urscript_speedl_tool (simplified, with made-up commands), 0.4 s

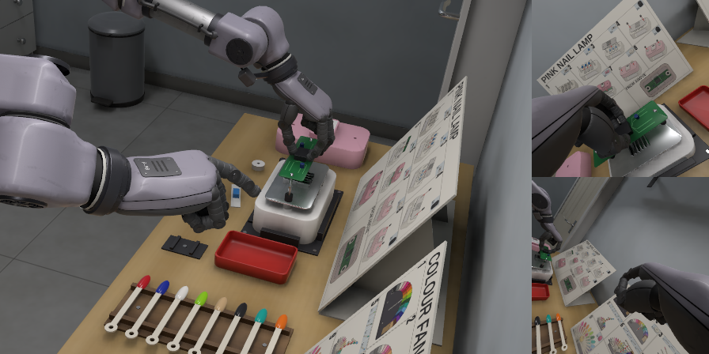R -17 467 634, 44 88 21, 79 -48 38, 0, tips 32 78 95, 26 110 122, 5 41 64, -11 37 59, -27 36 54. L 125 623 1092, 0 100 1, -95 0 30, 17, tips 15 -32 123, 22 -64 124, 5 -63 125, -12 -41 58, -27 -38 53. Base. Camera 759, 5 53 85, 100 -10 0

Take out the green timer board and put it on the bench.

right: speedl(in_tool([0.000, 0.000, 0.000, 0.00, 0.00, 0.00]), a=5)
right: rq_move(255)
right: set_thumb([0.000, 0.000, 0.000])
right: set_index([0.000, 0.000, 0.000])
right: set_middle([0.000, 0.000, 0.000])
right: set_ring([0.000, 0.000, 0.000])
right: set_little([0.000, 0.000, 0.000])
left: speedl(in_tool([0.000, 0.000, -0.040, 0.00, 0.00, 0.00]), a=5)
left: rq_move(250)
left: set_thumb([0.000, 0.000, 0.000])
left: set_index([0.000, 0.000, 0.000])
left: set_middle([0.000, 0.000, 0.000])
left: set_ring([0.000, -0.003, -0.003])
left: set_little([0.000, -0.002, -0.002])
set_base([0.000, 0.000, 0.000])
